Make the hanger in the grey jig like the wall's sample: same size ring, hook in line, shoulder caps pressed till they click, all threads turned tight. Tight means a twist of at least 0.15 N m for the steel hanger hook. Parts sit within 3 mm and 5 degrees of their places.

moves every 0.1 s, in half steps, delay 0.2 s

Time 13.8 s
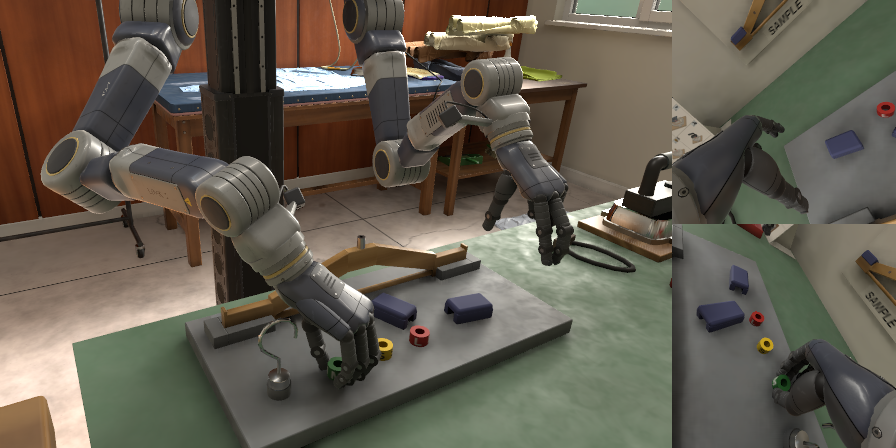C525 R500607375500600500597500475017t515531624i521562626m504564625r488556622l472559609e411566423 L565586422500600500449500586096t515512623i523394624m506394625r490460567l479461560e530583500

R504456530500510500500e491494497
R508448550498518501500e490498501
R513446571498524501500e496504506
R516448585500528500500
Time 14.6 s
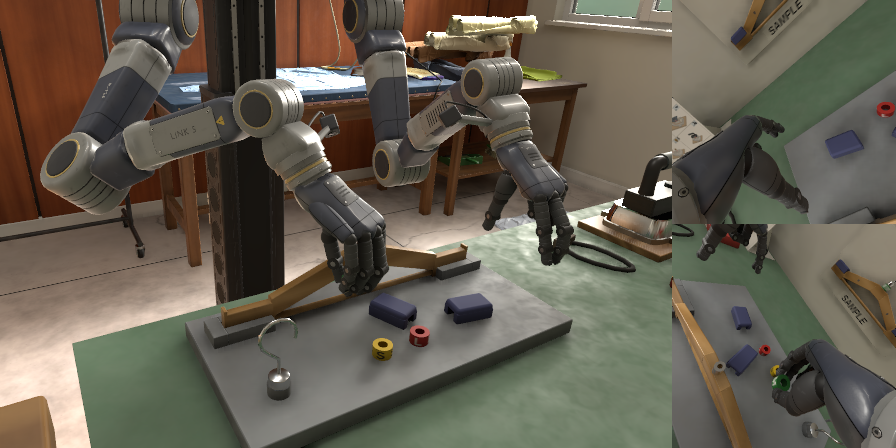C525 R504588398501600500586499449016t515531624i522562625m504563625r488556622l473557609e410567425 L565586422500600500449500586096t515512623i523394624m506394625r490460567l479461560e530583500

R514468575500526500500
R511482558501520502500e541492489
R506494536501512502500
R502504518
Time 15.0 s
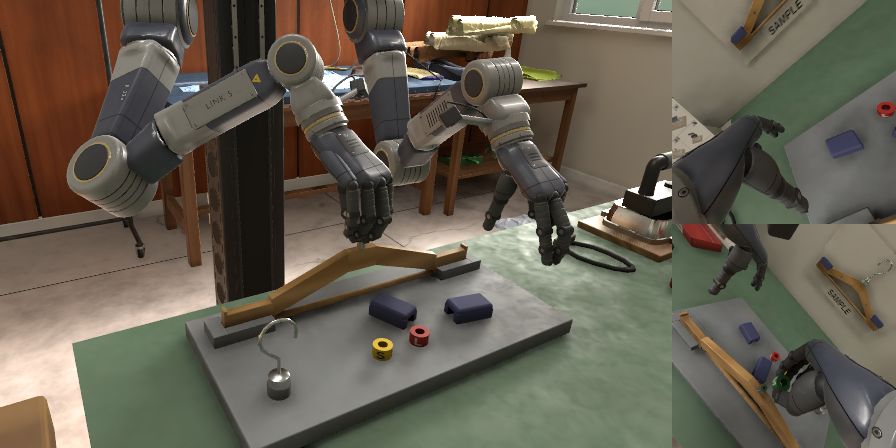C525 R508579417500600499573499431016t515531624i522562625m504563625r488556622l473557609e421567423 L565586422500600500449500586096t515512623i523394624m506394625r490460567l479461560e530583500

R501508508
R499506503502500499500
hold
hold
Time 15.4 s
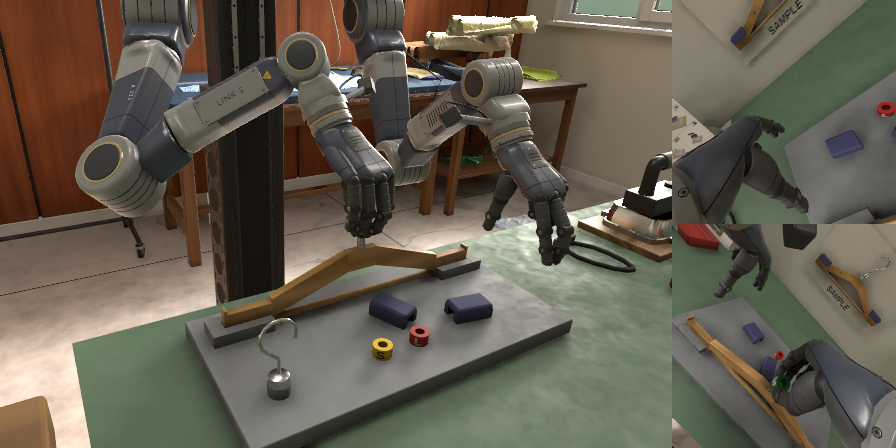C525 R508580419500600500571500430016t515531624i522562625m504563625r488556622l473557609e423567423 L565586422500600500449500586096t515512623i523394624m506394625r490460567l479461560e530583500

hold
R499500504
R497500505501500497500
R498502507
R497506505501500497500
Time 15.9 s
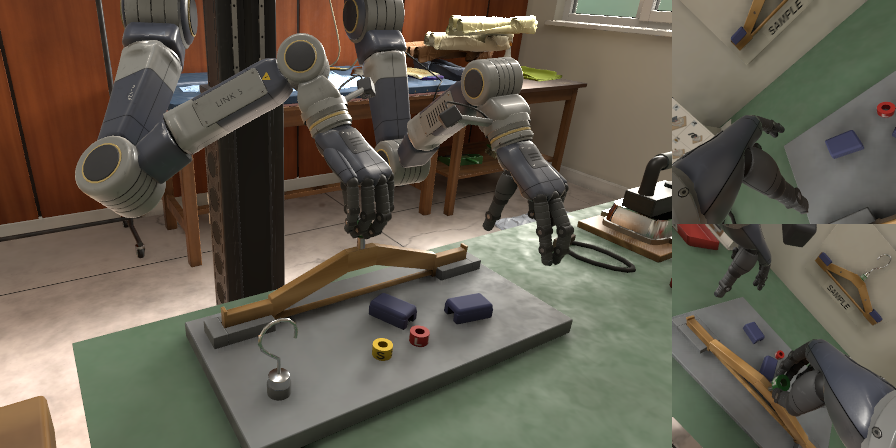C525 R508581419501600501571500430016t515531624i522562625m504563625r488556622l473557609e422568424 L565586422500600500449500586096t515512623i523394624m506394625r490460567l479461560e530583500

R497506505
R499506503
R498506501
R498504501
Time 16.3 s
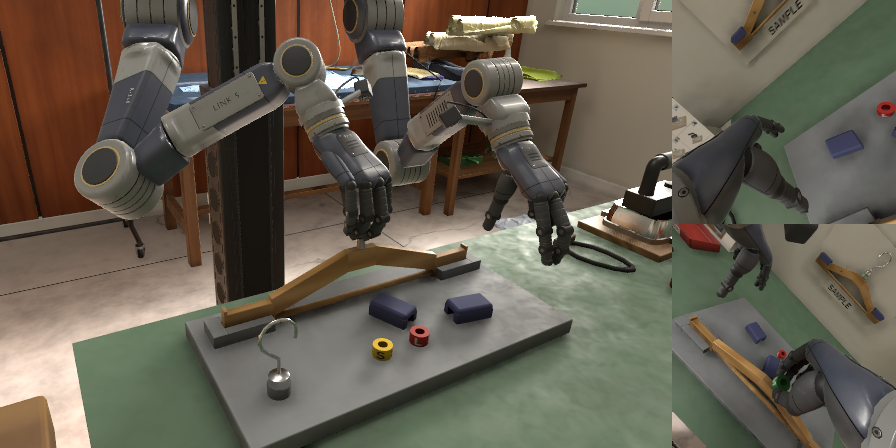C525 R508582420502600501571500430016t515531624i522562625m504563625r488556622l473557609e421569425 L565586422500600500449500586096t515512623i523394624m506394625r490460567l479461560e530583500

hold
hold
R501500502
R501498502
R498496501502498499500
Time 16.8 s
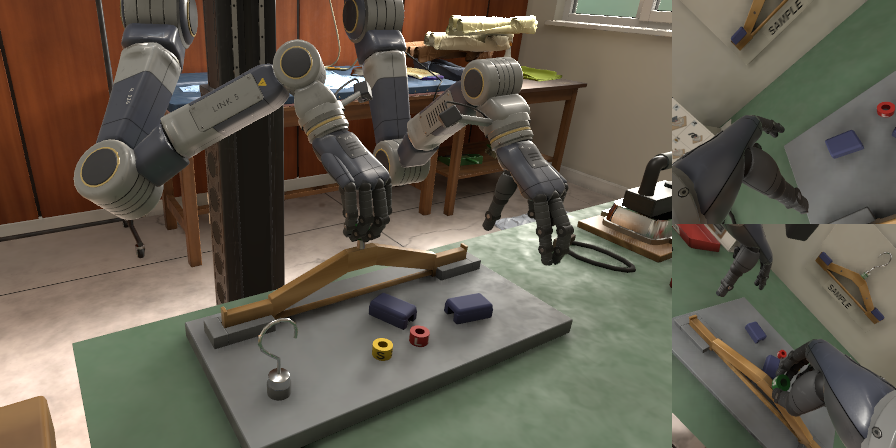C525 R508582420502600501571499430016t515531624i522562625m504563625r488556622l473557609e421569425 L565586422500600500449500586096t515512623i523394624m506394625r490460567l479461560e530583500

R498496501
R500500500
R501504502
R499504503
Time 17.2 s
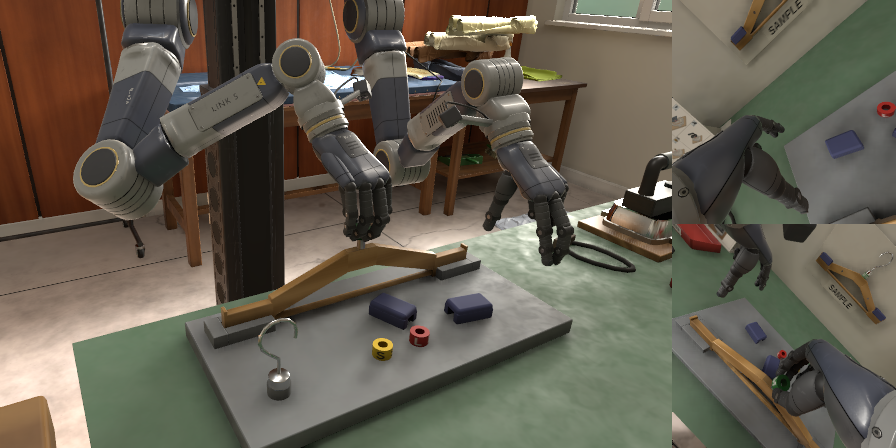C525 R508582420502600502572500430016t515531624i522562625m504563625r488556622l473557609e421569425 L565586422500600500449500586096t515512623i523394624m506394625r490460567l479461560e530583500

R499502503
hold
hold
R501504502
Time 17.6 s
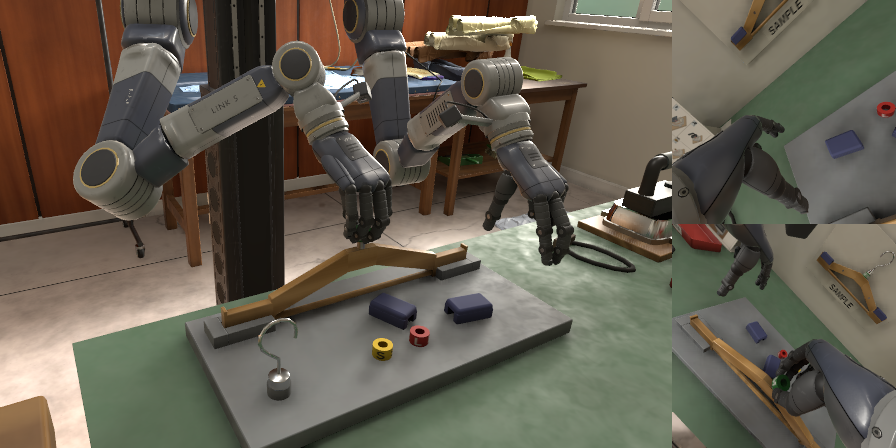C525 R508583420502600502572500430016t515531624i522562625m504563625r488556622l473557609e420570425 L565586422500600500449500586096t515512623i523394624m506394625r490460567l479461560e530583500

R499510503
R499512503
R499514503
R499512503
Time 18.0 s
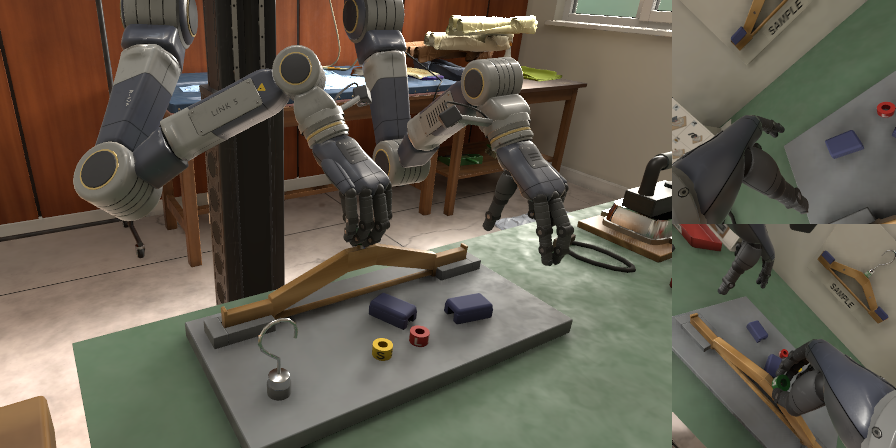C525 R508584420502600502572500430016t515531624i522562625m504563625r488556622l473557609e420570426 L565586422500600500449500586096t515512623i523394624m506394625r490460567l479461560e530583500

hold
R500500500
hold
hold
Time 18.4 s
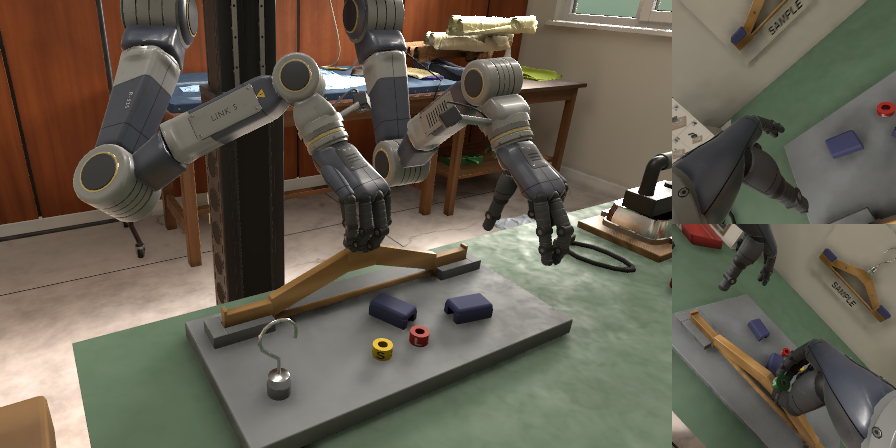C525 R508586420502600502572500430016t515531624i522562625m504563625r488556622l473557609e419572427 L565586422500600500449500586096t515512623i523394624m506394625r490460567l479461560e530583500

R499500503
Rt502515496i498490497m500494498 L499496503t500496501i500507501m500504500
Rt501505499i499497499m500498499 L499486503t500488501i500515501m500512500
Rt500499500i500501500m500501500r500501500l500501500 L499472503i501514501m500512500
Rt500498500i501502500m500502500r500503500l500503500 L497450503499500503500t500487500i501511500m500512500
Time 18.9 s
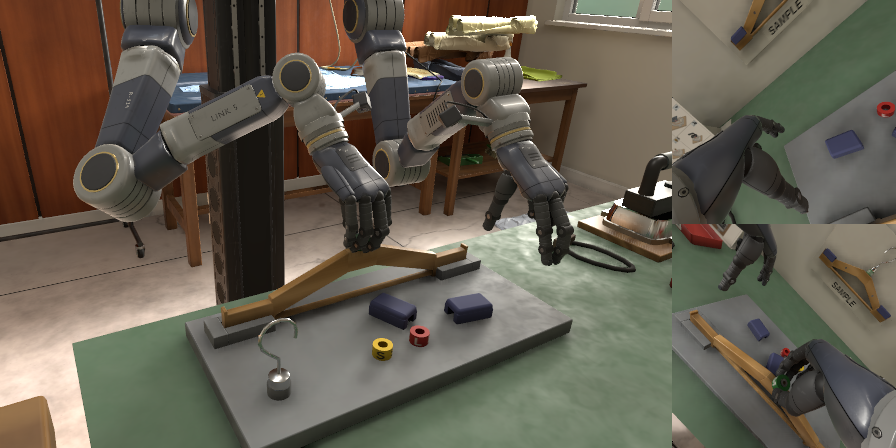C525 R508586420502600502572500430017t515531624i521562626m504563625r488556622l473557609e419572428 L565585422500600500449500586096t515510624i523399625m506396625r490460567l479461560e530582500

R499498503t500497500i501503500m500504500r500504500l500504500 L492428503t500488500i500511500m500512500
R499496503t500496500i500504500m500504500r500505500l500505500 L485414505497500505500t500487500i500511500m500512500
R498492501t500491500i500510500m500509500r500515500l500512500 L476414510494500508500t500487500i500511500m500512500
R497482497i499509500 L457432516490500516500t500489500i500512500m500512500
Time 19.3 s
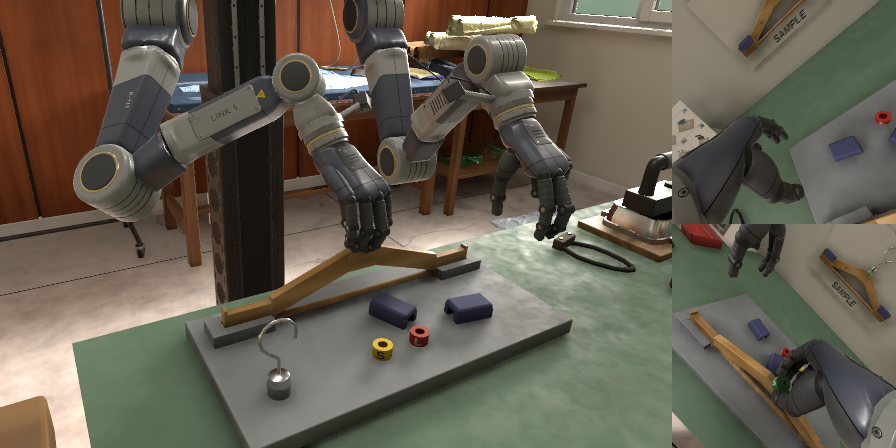C525 R508586420502600502572500430022t515528624i522565626m504566625r488558622l473560609e419572428 L565575422499600500449500586068t515495624i524414626m506411625r490460567l479461560e532579495

R495474491499502498500l500510500 L438454523487502523500t500490500i500505500m500512500
R488472477500504500500r500505500l500507500e496482482 L425484527482502529500t500492500i500506500m500505500
R479474456500506500500e485480482 L419512529481500532500t500498500m500505500
R468482435498510501500 L425540527484500528500t500497500
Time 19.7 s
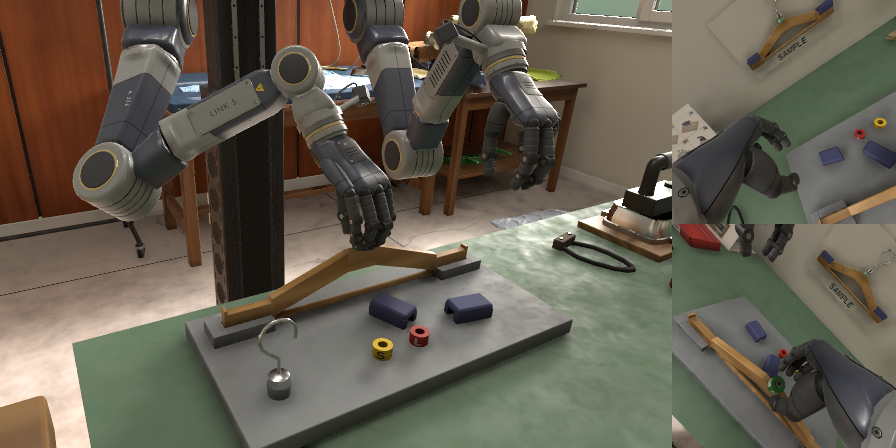C525 R507582418503600502571499430040t515520624i521574626m504574625r488573622l473573610e419569425 L553560425485598491449501586037t515480624i524427626m506428625r490460567l479461560e531576490

R461490420498512501500 L437560521487500525500i500503499m500503499r500500499
R458496413499514503500 L451580516488500521500t501489498i499506498m500505498r500500497l500500498
R460498410499514503500 L461592515490500516500t500499500i499500500m501500500r500500499l500500499
R460498410498512501500e473486494 L466592511494502513500i500498501l500500501
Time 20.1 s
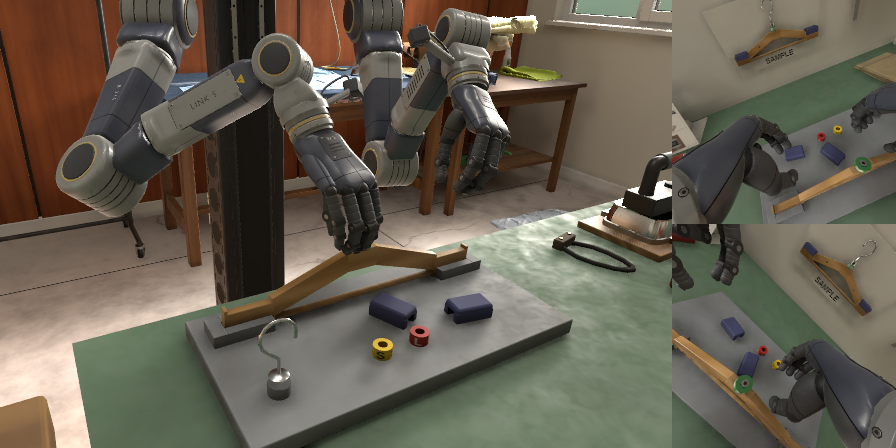C525 R501579405502600501566499425040t515519624i521575626m504575625r488575622l473576610e415567424 L539568430467592481449500586030t515476624i524431625m506431625r490460567l479461560e523585501

R458498413498512501500e474484492 L470582506494500508500m500498501r500500501l500500501
R458498413498514501500e482484491 L475566502496500506500
R462500416498514501500e487484492 L478550499497500503500
R468502428498510501500 L484534495
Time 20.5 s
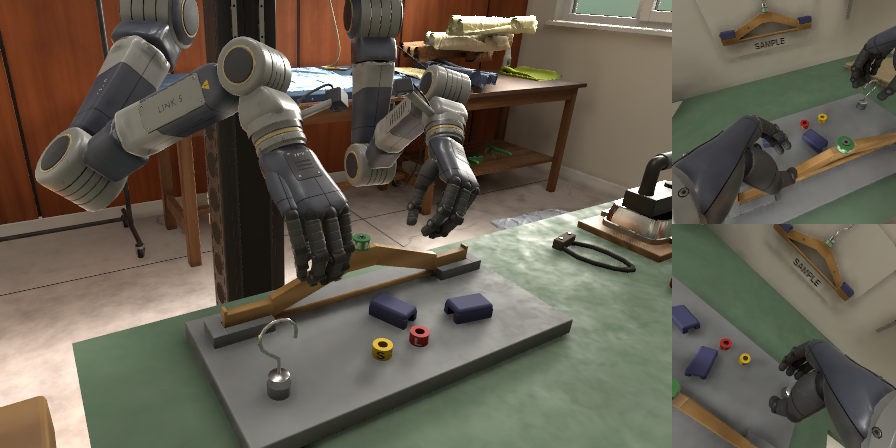C525 R492579385501600500559500419040t515519624i521575626m504575625r488575622l473577610e409565423 L531587431458588476449500586028t515475624i523431626m507431625r490460566l479461560e515592523

R474506446498508501500 L488524496
R485506467498506501500 L493514498
R493504485
R499502498
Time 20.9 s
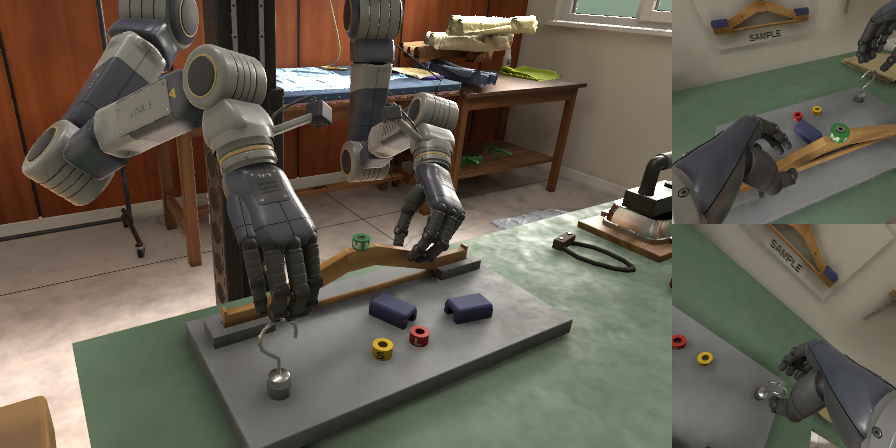C525 R485580369500600500552500414040t515519624i521575626m504575625r488575622l473577610e406562421 L527596430457587475449500586029t515475624i524431626m506431625r490460566l479461559e513592529

L501500502
hold
R499500503
hold
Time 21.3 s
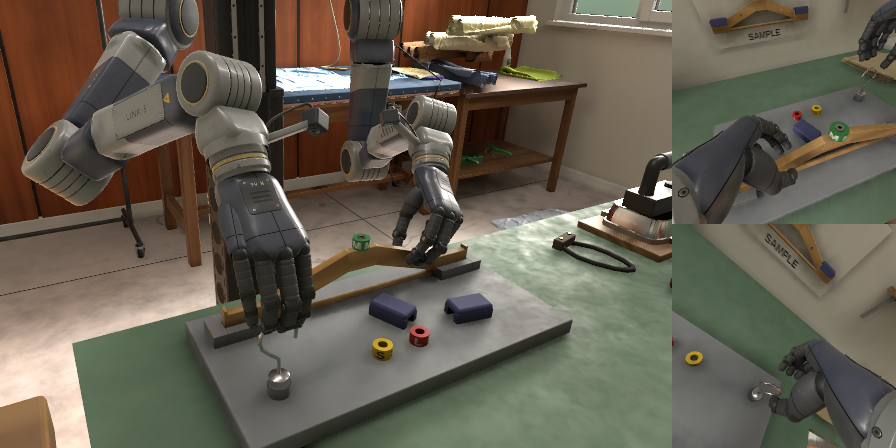C525 R484581367500600499551499414040t515519624i521575626m504575625r488575622l473577610e406562421 L526597430457587474449500586029t515475624i524431626m506431625r490460566l479461559e513592530

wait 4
L499498504
hold
hold
L501498502
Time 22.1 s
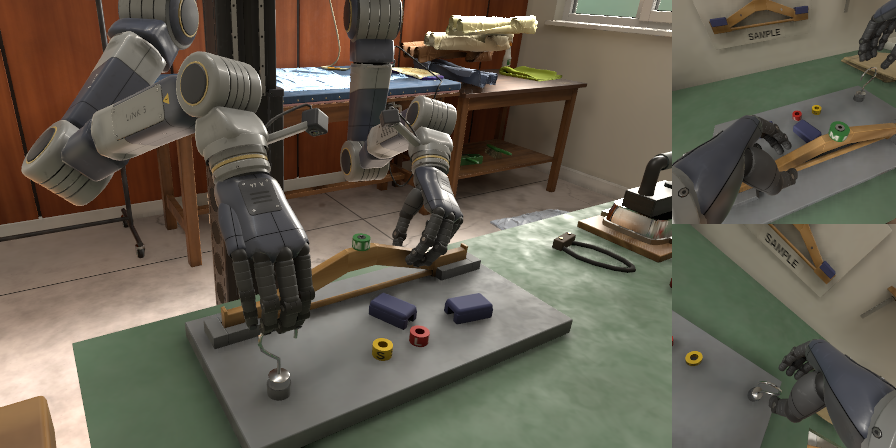C525 R484581367500600499551499414040t515519624i521575626m504575625r488575622l473577610e406562422 L526597430457587474449500586029t515475624i524431626m506431625r490460566l479461559e513592530

R501498502
R501504502 Lt500497500i500502500m500501500
R501514504 Lt501487497i499507498m500505498r500500499l500500499
R499530504 Lt500496500i500503500m500501500r500500501l501500500
R499544504 L499498504501500502500t501489497i500506498m500505498r500500498l500500499
R499556503501500502500 Lt499504501i501499501m500500501r500500501l500500501
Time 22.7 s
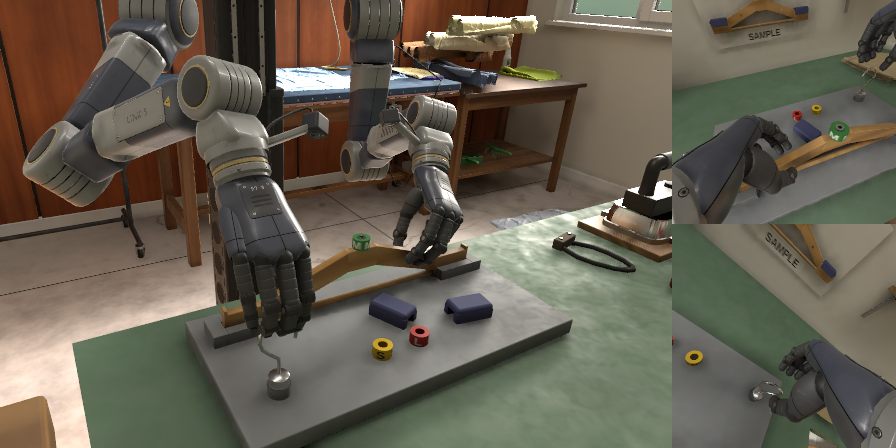C525 R484583367500600499551499414040t515519624i521575626m504575625r488575622l473577610e406564423 L526596430457587474449500586019t516468623i523436625m506434624r490460565l478461559e513592530

R499562503e496522520 Lt500497500i500502500m500502500r500500499l500500499
R499562503500500500500e496520520 L501498502t499507502i500497501m500499502r500500501l500500501
R499556503 Lt500504501
R501540504 Li500498500
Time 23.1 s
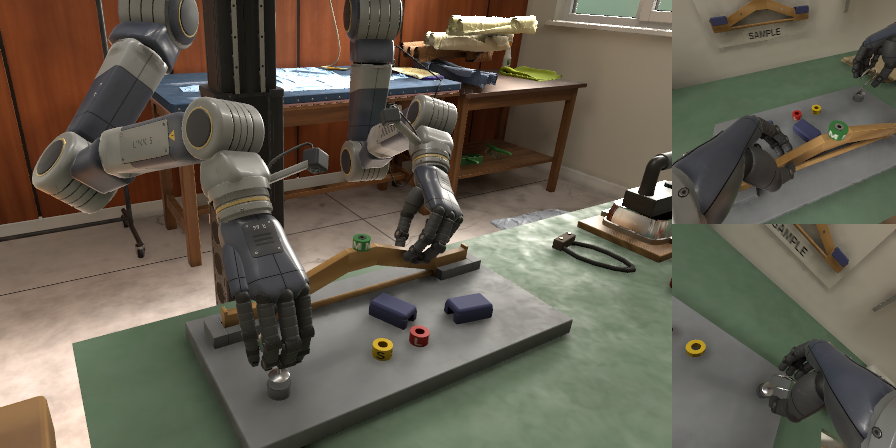C525 R484594367499600500551500414040t515519624i521575626m504575625r488575622l473577610e406568427 L526596430457586475449500586017t515468623i524436625m506435624r490460566l478461559e513592530

R501524502
R501510502
hold
hold
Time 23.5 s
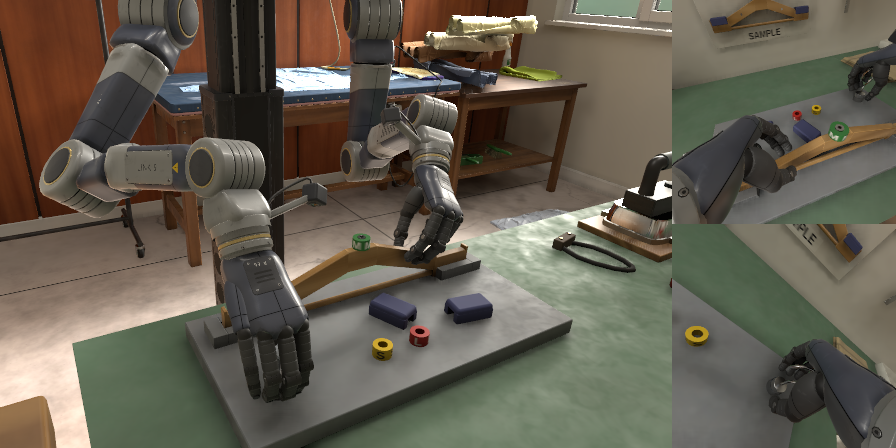C525 R484604367499600500551500414040t515519624i521575626m504575625r488575622l473577610e406571430 L526596430457586475449500586022t515471624i524435625m506435626r490460566l478461560e513592530

hold
Rt500506500i500494500m500495500r500494500l500497500
hold
Ri500494500m500495500r500494500l500497500
Rt500504500i500494500m500495500r500494500l500496500
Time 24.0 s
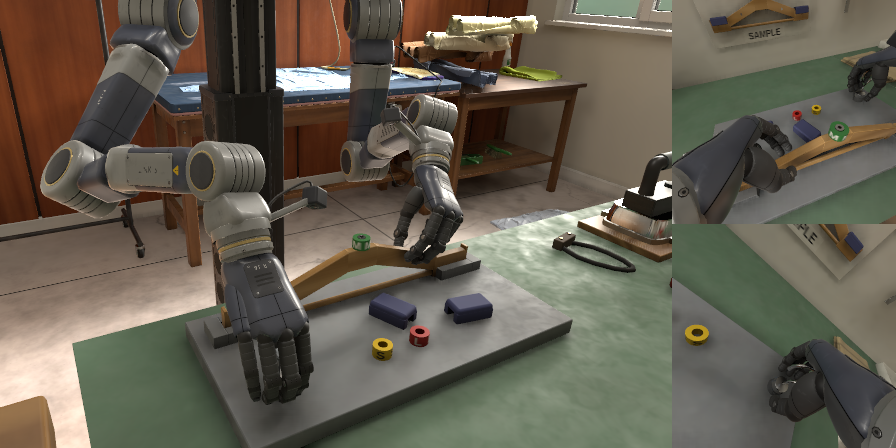C525 R484604367500600500551500414035t515522624i521572626m504572625r488572622l473575610e406572430 L526596430457586475449500586022t515472624i524435625m506435626r490460566l478461560e513592530

Rt500504500i500494500m500495500r500494500l500496500
Ri500494500m500495500r500494500l500496500
Rt500504500i500494500m500495500r500494500l500495500
Rt500504500i500493500m500495500r500494500l500495500
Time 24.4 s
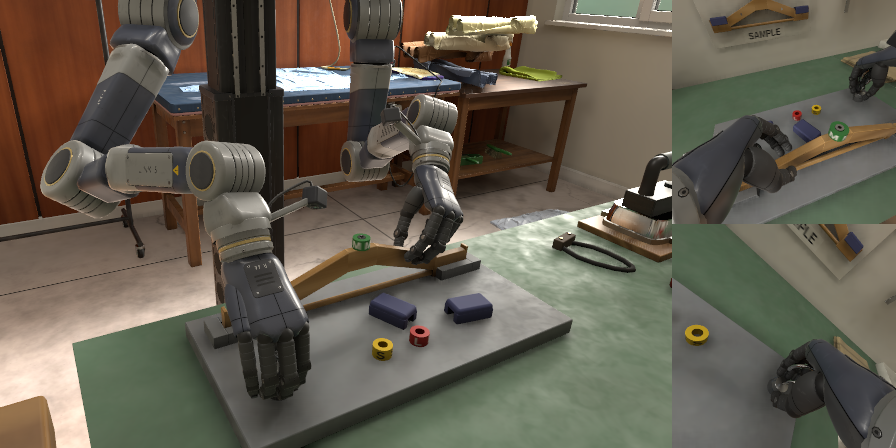C525 R484604367500600500551500414022t515528624i521564626m504565625r488563622l472570610e406572430 L526596430457586475449500586022t515472624i524435625m506435626r490460566l478461560e513592530

Rt500499500i500499499m500495500r500494500l500494500
Rt500504499i499496498m500499499l500491500
Rt501513496i499492497m500498498
Rt502520494i499489497m500497498
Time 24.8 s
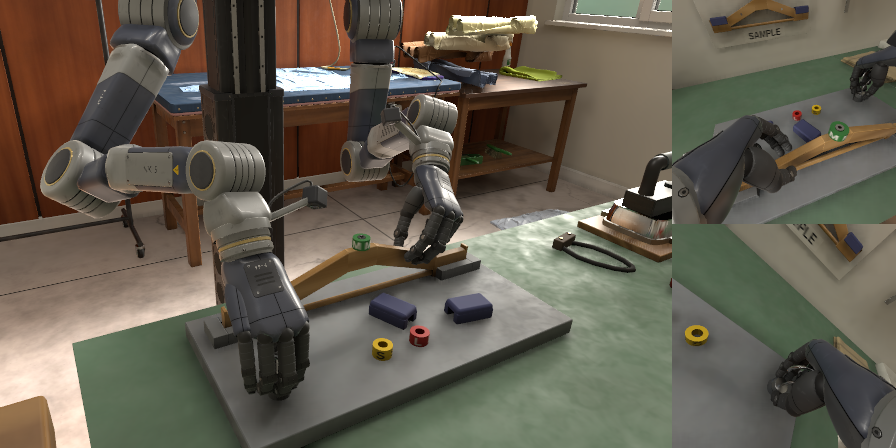C525 R484604367500600500551500414020t515527625i521562626m504562626r488557622l472564610e406572430 L526596430457586475449500586022t515472624i524435625m506435626r490460566l478461560e513592530

Rt501515496i500491498
R499494503i500490497
R498490501t501514496
R500482500m500495498
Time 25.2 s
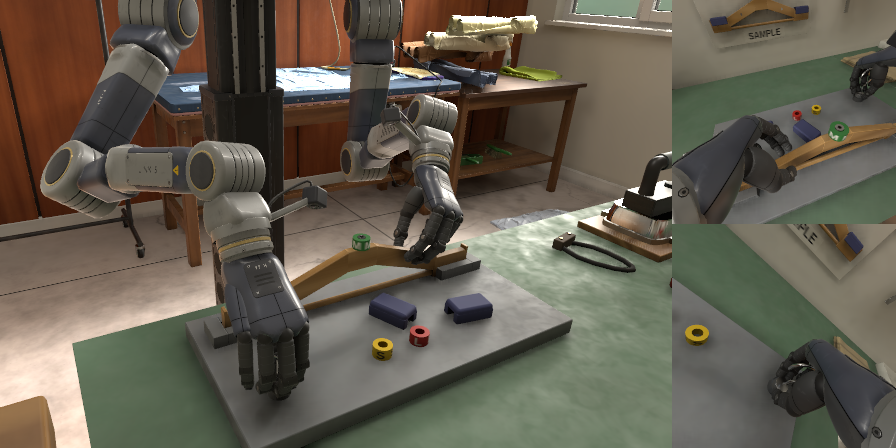C525 R484604367500600500551500414017t515530624i521561626m504562625r488556622l472558610e406572430 L526596430457586475449500586022t515472624i524435625m506435626r490460566l478461560e513592530

R503474508500496500500i499489496
R506466519500490500500t502515495
R514460535500480500500
R524456553500468500500t502516495
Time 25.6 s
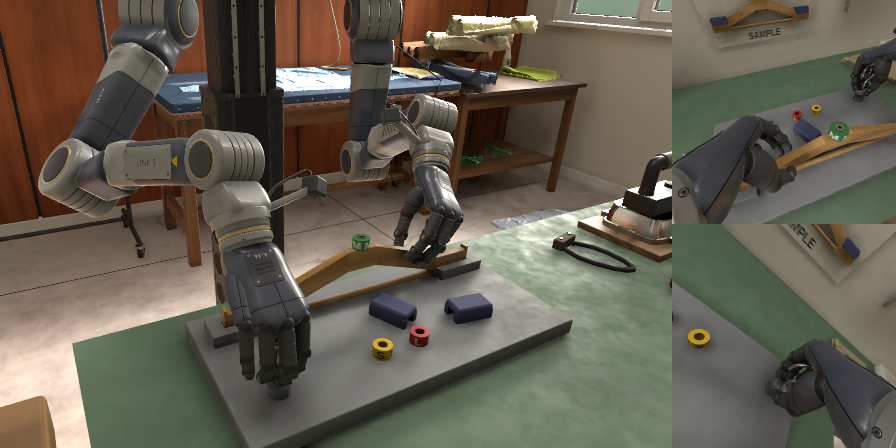C525 R484600368500600500553500415017t515530624i522561626m503562625r488556622l472558610e406571429 L526596430457586475449500586022t515472624i524435625m506435626r490460566l478461560e513592530

R530456570500458500500m501495498e491488490
R536458585500450500500t502517495i498488496e492486488
R540460590499446498500t502519494e498486486
R542462594500444500500m500494498
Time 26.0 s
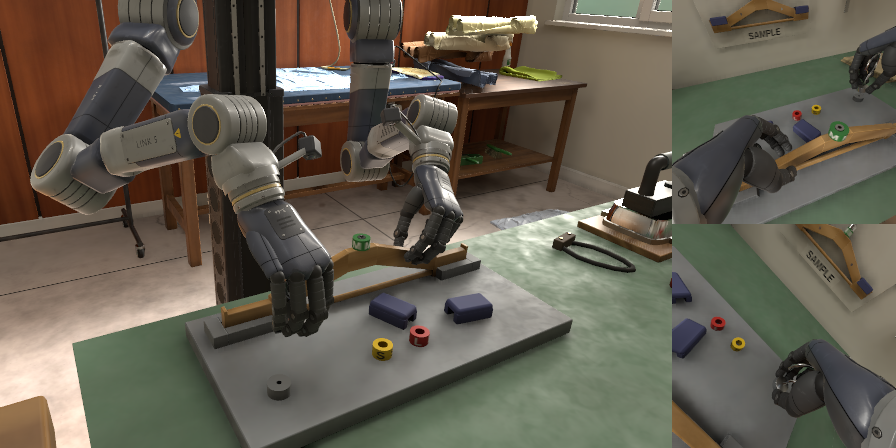C525 R491590383500600499576500435017t515530624i522561626m504562625r488556622l472558610e404568427 L526596430457586475449500586022t515472624i524435625m506435626r490460566l478461560e513592530

R540462594500442500500i499487496
R542460594502442499500
R540462590502446499500
R536468585502450499500
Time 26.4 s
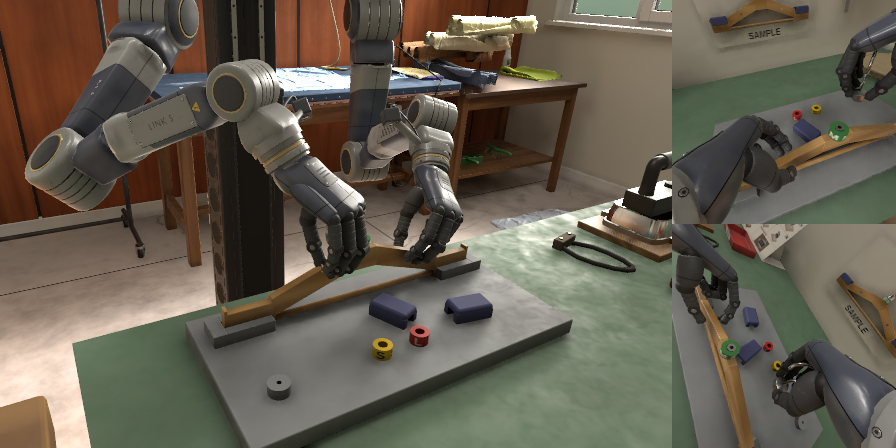C525 R500582403500600499596499473017t515530624i521561626m504562625r488556622l472558610e406565423 L526596430457586475449500586022t515472624i524435625m506435626r490460566l478461560e513592530

R530478572500456500500
R524490553499468498500e521488487
R513500534501480497500
R505506515
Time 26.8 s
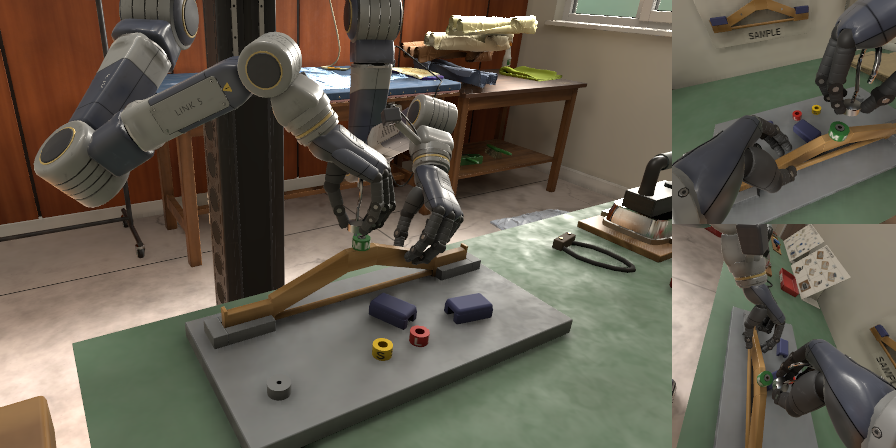C525 R507577418501600499600499505017t515530624i521561626m504562625r488556622l472558610e412561419 L527596430457586475449500586022t515472624i524435625m506435626r490460566l478461560e513592530

R502508506
R501504502500500500500
R499502503
hold
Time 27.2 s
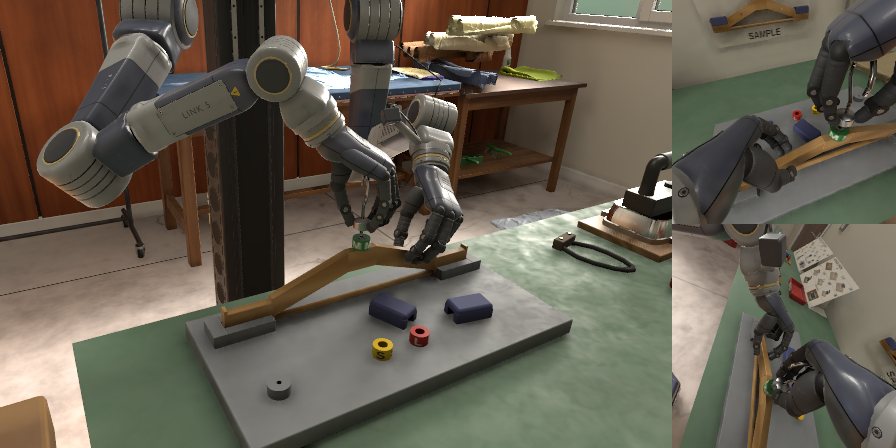C525 R508579420502600500600498509017t515530624i521561626m504562625r488556622l472558610e413562420 L526596430457586475449500586022t515472624i524435625m506435626r490460566l478461560e513592530

hold
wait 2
R499500503501498497500
R499504503501498496500
R501506502501498496500
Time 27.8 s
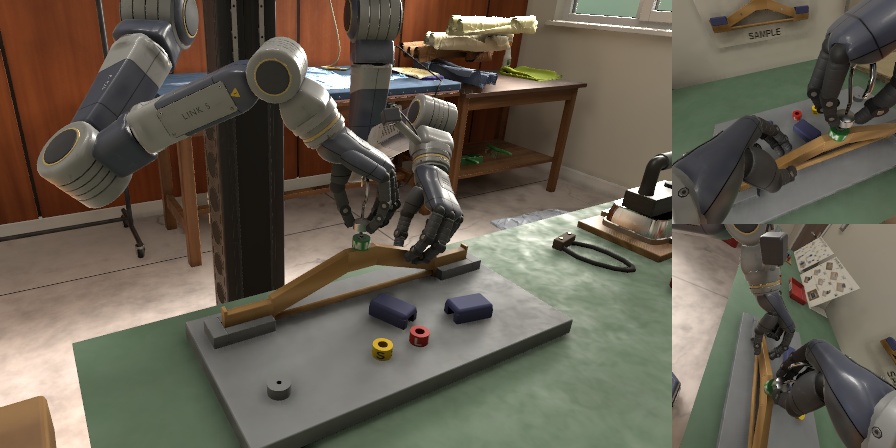C525 R508579420502600500600498509017t515530624i521561626m504562625r488556622l472558610e412562420 L526596430457586475449500586022t515472624i524435625m506435626r490460566l478461560e513592530

R501506502
R499506503
R499504503
R501502502
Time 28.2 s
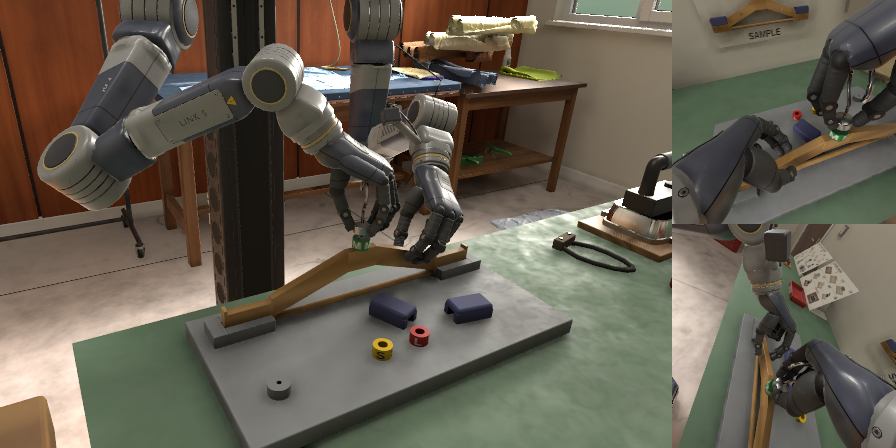C525 R508580420504600501599496511017t515530624i521561626m504562625r488556622l472558610e411564421 L526596430457586475449500586022t515472624i524435625m506435626r490460566l478461560e513592530

hold
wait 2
R499500503 Lt500494500i500504500m500506499
R499502503 L498500501497500499500
R499502503 Li500504500m500506500
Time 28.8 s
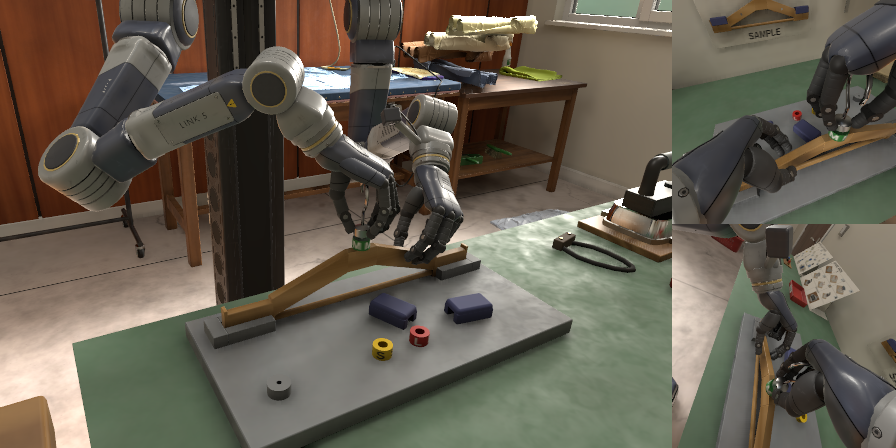C525 R508581420504600501599496511017t515530624i521561626m504562625r488556622l472558610e411564422 L526596430457586475449500586022t515472624i524435625m506435626r490460566l478461560e513592530

R499502503 Lt500495500i500504500m500504500
L501498502t500501500i500504500m500499500
R501502502500502500500 Li500505500
R501502502500514500500 Lt500494498i500501499m500504498
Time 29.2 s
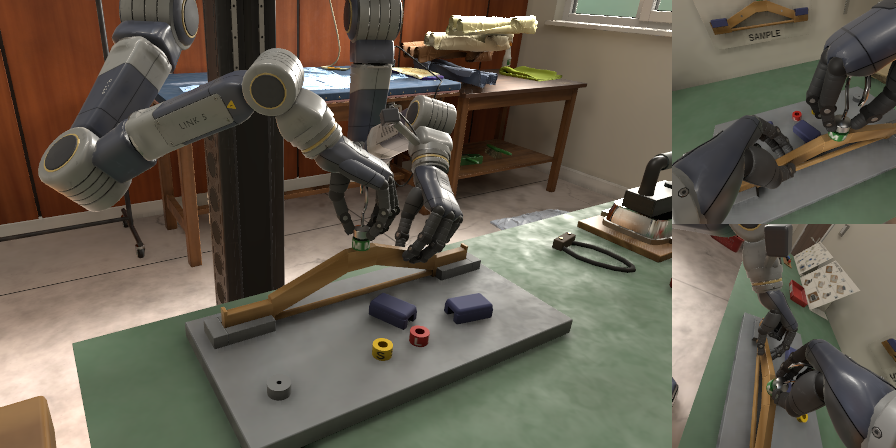C525 R508582420504600501599496511017t515530624i520561626m504562625r488556622l472558610e411565422 L526596430457586474449501586012t515467625i524440625m506440626r490460566l478461560e513592530

R501502502500526500500 Lt501485496i499505498m500508498r500500498l501500498
R501502502500532500500 L499502503t502479493i498508496m500511496r500500497
R501502502500534500500 L499504503t502479493i498509497l501500497
R501502502500534500500 L500506500m499510495r500500497
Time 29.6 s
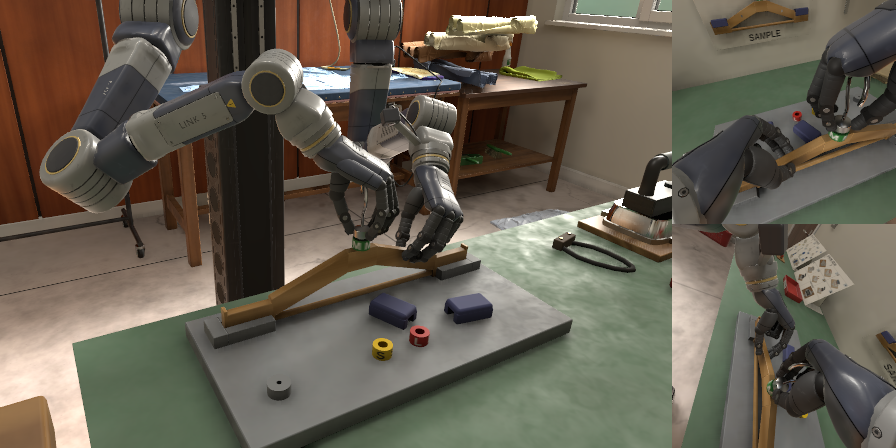C525 R508582420504600500600496501016t514530624i520561626m504562625r488556622l472558610e411566423 L526596430457586474449501586010t515466624i524441625m506441625r490460566l478461559e513592530

R501502502500532500500e506506504 L500506500r500500497l501500497
R501502502500532500500 Lr500500497
R500500500500530500500 Lr500500497l500500498
R501498502500520500500 Lr500500497l500500498
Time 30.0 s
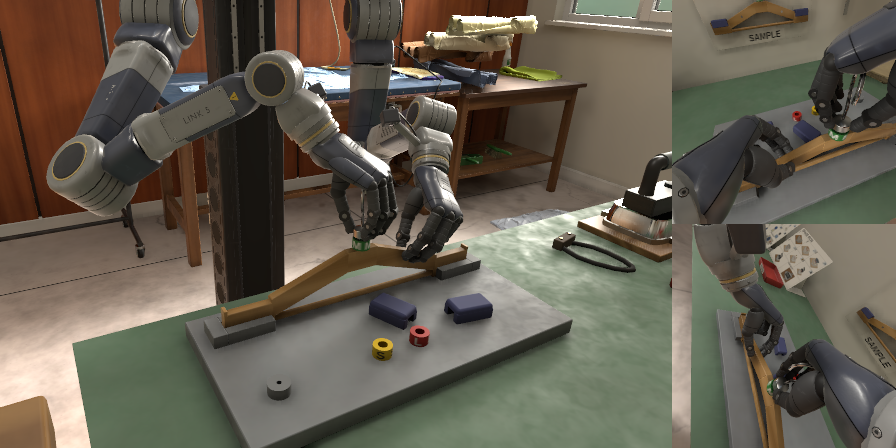C525 R508582420505600499597495477016t514530624i520561626m503562625r488556622l472558610e412568425 L526596430457586474449501586009t515465625i523442625m507442625r490460562l479461556e513592530

R501496502
Lt502479492r500499498l500499498
hold
L499506503
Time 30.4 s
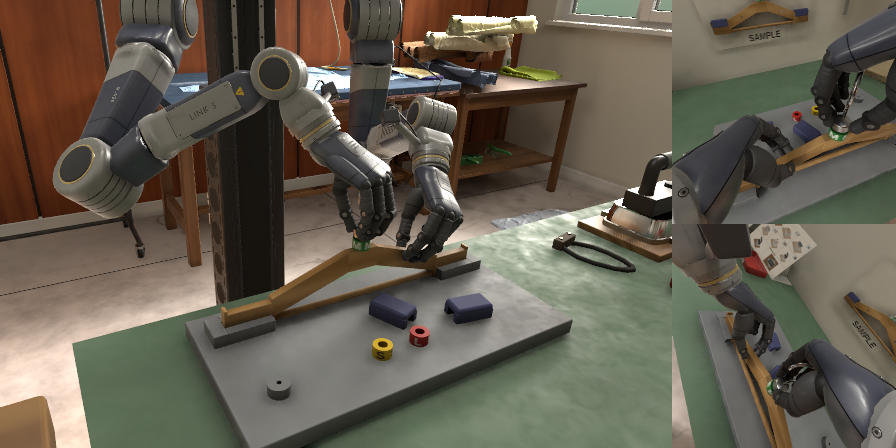C525 R508582420504600499593495463017t514530624i520561626m503562626r488556622l472558610e413569426 L526596430457586474449501586009t515465625i523442625m506442625r490460558l479460553e513592530

Lr499499499l500499499
Rt503514497i500490497m501495498 Lt502476490i498510496m499512495
Rt501505499i500497499m500498499 L499508503t504465482i497516493m499517491r500498499
R499498503t500499500i500501500m500501500r500501500l500501500 L499510503t504463481i497517493m499518491
Rt500498500i499502500m500502500r500503500l500503500 Lm497519490l500499500
R501496502t500497500i499503500m500503500r500504500l500504500 L498510501
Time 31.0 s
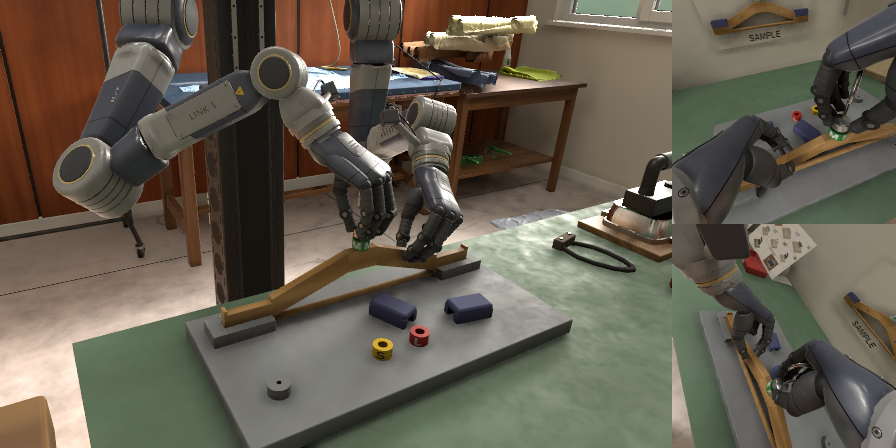C525 R508581420505600499593495463018t514529624i521562626m504563626r488556622l472558610e413569426 L526597430457586473449501586008t516465624i523442625m509442625r490458556l478459551e513592530

R500478500t500496500i500504500m500504500r500505500l500505500
R500458500t501489500i500513499m500511500r500515500l500516500
R500444500t501486500i501516499m500514500r500520500l500516500
R498438501t501490500l500513500
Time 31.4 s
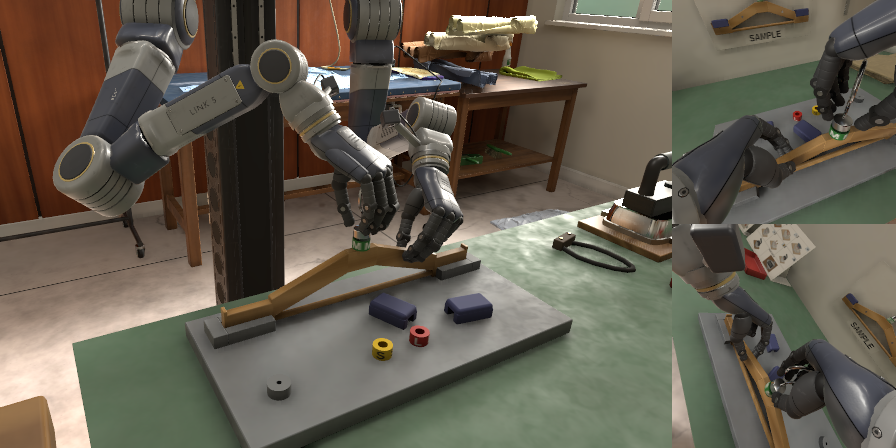C525 R508578420505600499593495463026t514525624i520566626m503567626r488561622l472563610e414568425 L527597430457586473449501586008t516465624i523442625m510442625r490457556l478458551e513592531

R498434501501500502500r500509499l500510499e522454463
R500434500e522450465
R500446500e519462475 Lt503463480i498516493m495520489
R501462502r500501500e513476483
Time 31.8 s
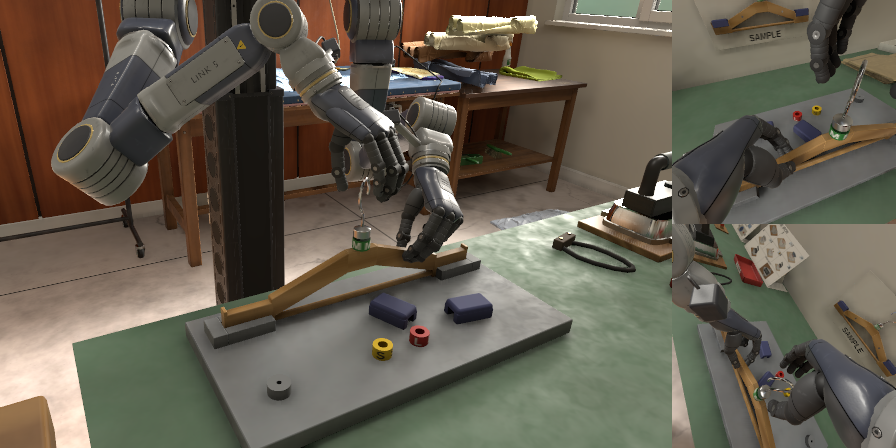C525 R508564420504600499593496463052t515514624i521581625m503580626r487580621l472581609e419560418 L527597430457586473449501586008t516465624i523442625m510442625r490457556l478458551e513592531

R498480501
R500494500 Lt504464481m500519490
hold
hold
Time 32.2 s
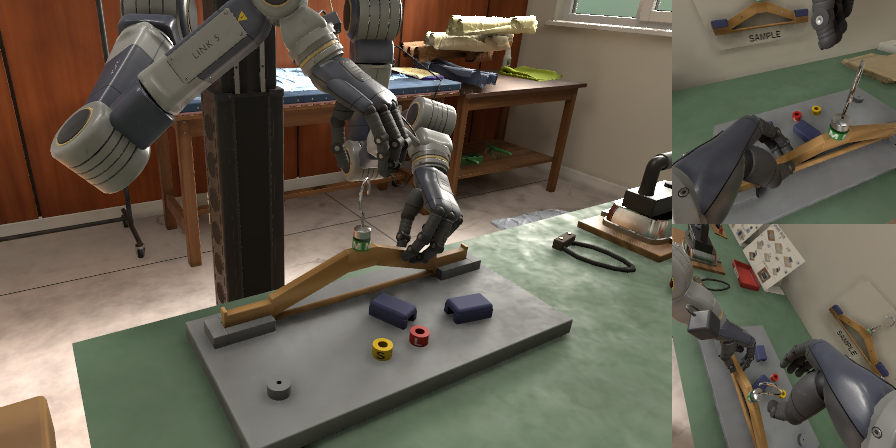C525 R508557420504600499593496463052t515513624i521581625m503580626r487581621l472583609e422554414 L526597430457586473449502586008t516464624i524442625m504442625r490457556l478458551e513592531

Lt503463481m503518491
hold
hold
Li497516493m495520489
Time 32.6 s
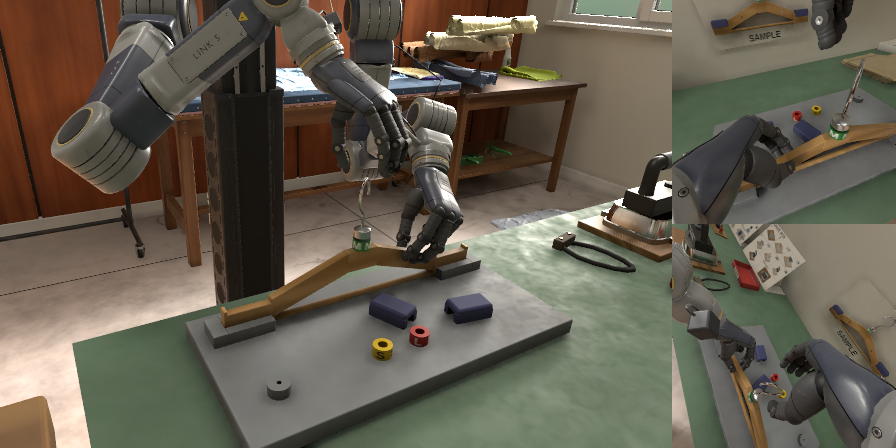C525 R508558420504600499593496463052t515513624i521581625m503580626r487581621l472583609e422554414 L527597430457586473449501586008t517464624i524442625m507442625r490457556l478458551e513592531

R499500498
hold
R498500501
hold
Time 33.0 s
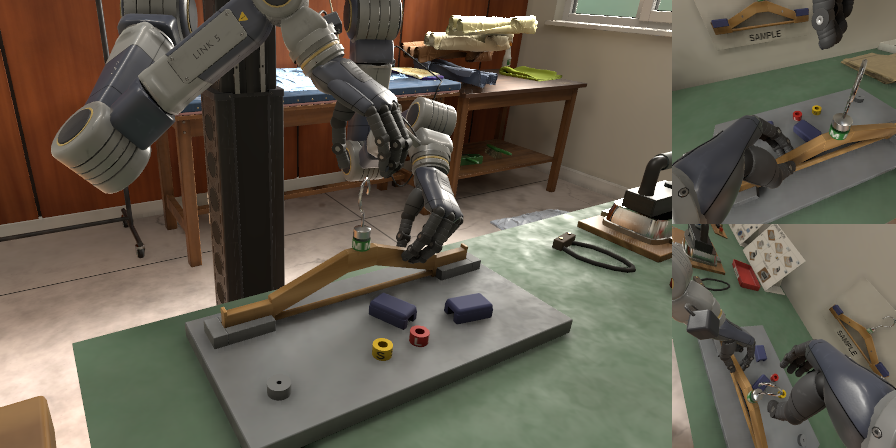C525 R508558420504600499593496463052t515513624i521581625m503580626r487581621l472583609e422554414 L527597430457586473449501586008t517464624i525442625m508442625r490457556l478458551e513592531

Rt500499500i500501500m501499499 Li496515494
Rt500494501i498507501m501490495r500494499l501498500
Rt500485501i496516501m501473480r501474488l503483498
Rt500479499i495520499m501467462r502462468l506461484
Rt500481498i496516497m502477458r502469453l506459462
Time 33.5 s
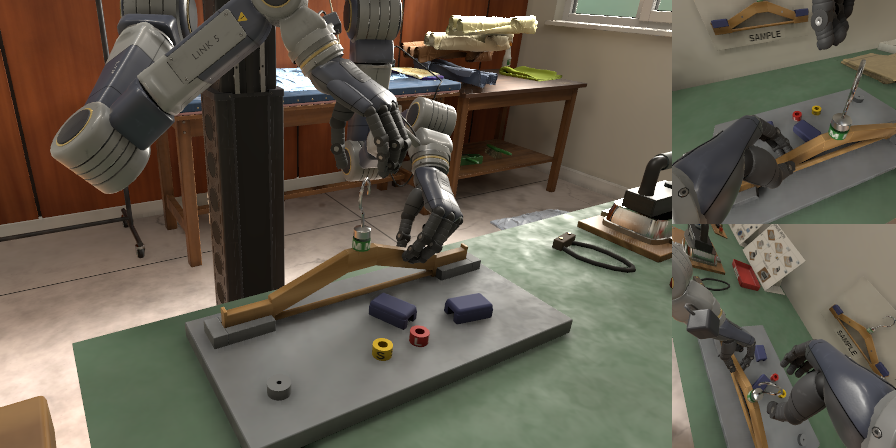C525 R508558420504600499593496463055t515510625i520586626m504573622r487577621l473582609e421554414 L526597430457586473449501586008t516464624i523441625m507442625r490457556l478458551e513592531

Rm501491471r502485462l504476455
Ri499504499m501499489r501497481l501494471
Rm500499496l500501487
Rr500500498l500501497 Lt502464481m498520488
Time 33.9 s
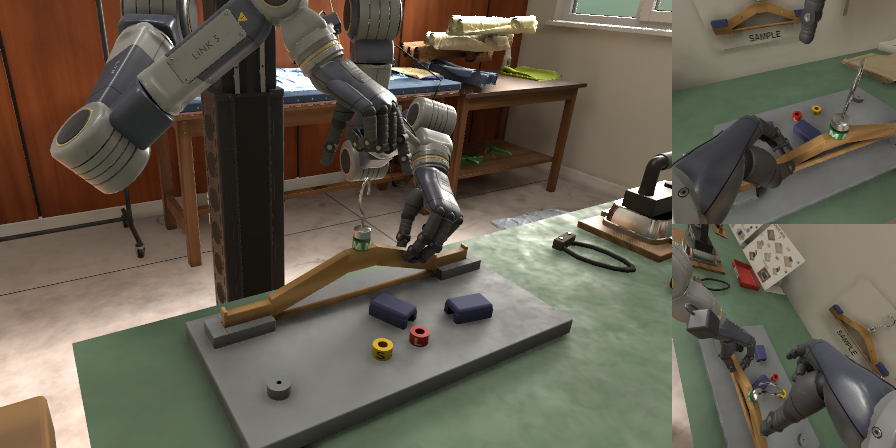C525 R508558420504600499593496463071t515488623i515605624m506544577r490540571l479538564e421554414 L526597430457586473449501586008t516464624i523441625m507442625r490457556l478458551e513592531

Rr500500498l500501497
Rm500500499r500500498
Rr500500498
Rr500500498
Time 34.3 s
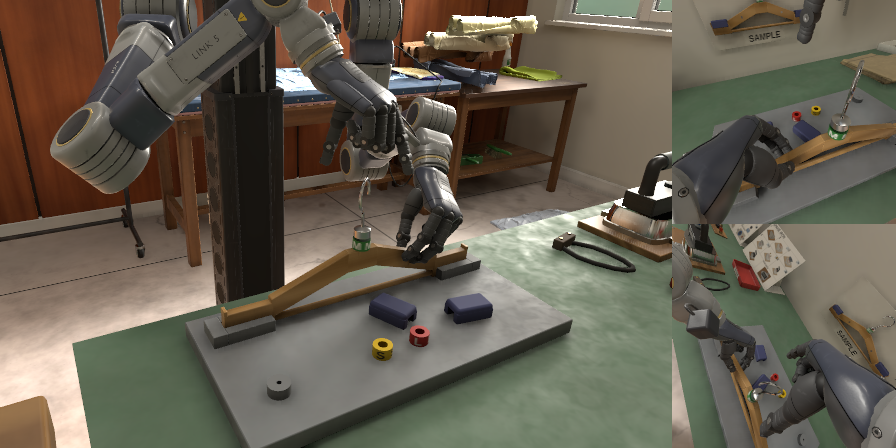C525 R508558420504600499593496463072t515488623i515606624m506543575r490540568l479539560e421554414 L526597430457586473449502586008t515464624i522441625m504442625r490457556l478458551e513592531

hold
Rr500501499
hold
hold
Lt502464482m501519489
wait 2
R509500497501500502500t501508502i500492502
R518500492501500504500t501516502i500483502
R520506491501500504500t500515501i500484501
R518512492501500504500t500511500i500489500
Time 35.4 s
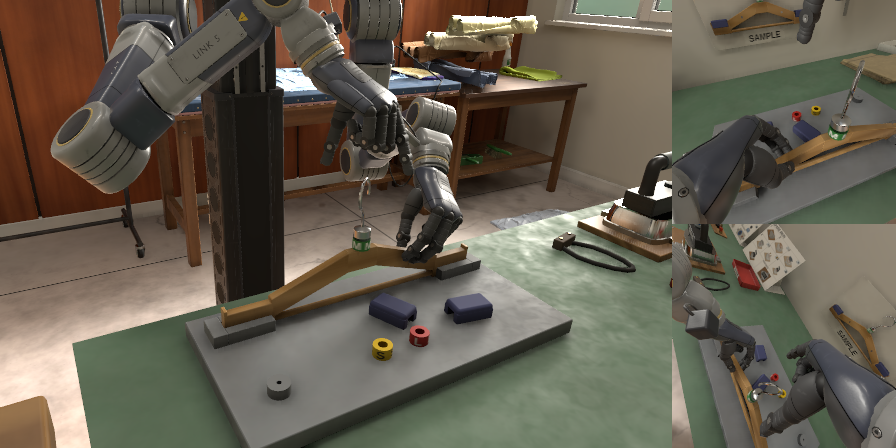C525 R509558419503600499593497463069t515489623i515604624m506544574r490540566l479539559e422554413 L526597430457586473449502586008t515464624i522441625m506442625r490457556l478458551e513592531

R511520496t500507499 Lt501464482m499520489
R504524499i500497500
R500528500t500504500i500495500r500500499
R498526501t500513499i501485499m500500497r500500497l500500498 Lm497521488
